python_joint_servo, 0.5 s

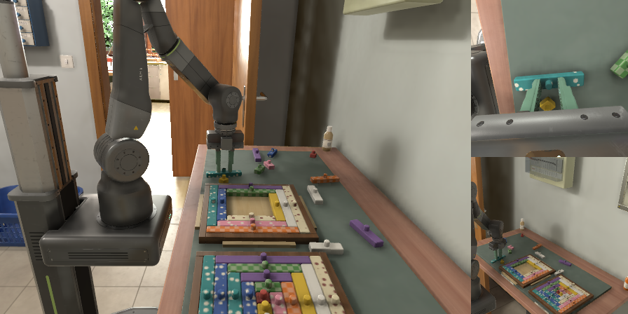R joints -35 16 118 0 46 117, 341 115 44, 0 0 -100, 99 13 0, 26. Torso joints 501. Base. Camera 326 -776 427, 5 93 -36, 100 -4 4
arm.servo_j([-0.604, 0.279, 2.056, -0.002, 0.806, 2.049])
arm.gripper.move(0.026)
torso.move(0.501)
base.move(0.000, 0.000, 0.000)

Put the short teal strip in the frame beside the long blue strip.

arm.servo_j([-0.605, 0.268, 2.049, -0.002, 0.823, 2.049])
arm.gripper.move(0.008)
